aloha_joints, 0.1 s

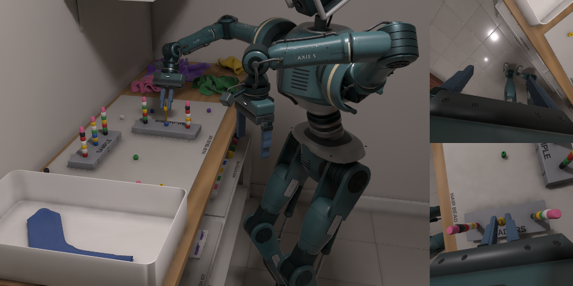R joints 52 87 -60 111 -77 57 -37, 427 -351 120, 30 41 -86, 81 -58 1, 17. L joints -29 131 33 103 124 -80 32, 428 311 278, 0 0 -100, 0 -100 0, 110. Torso joints 435. Base. Camera 942 1213 805, -37 -81 -46, -91 41 1
[-0.508, 2.285, 0.583, 1.805, 2.159, -1.396, 0.564, 1.00, 0.906, 1.515, -1.052, 1.934, -1.350, 0.995, -0.643, 0.15, 0.435, 0.000, 0.000, 0.000]

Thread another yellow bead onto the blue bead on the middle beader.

[-0.508, 2.285, 0.583, 1.805, 2.159, -1.396, 0.564, 1.00, 0.859, 1.494, -1.083, 1.911, -1.377, 0.928, -0.665, 0.06, 0.435, 0.000, 0.000, 0.000]
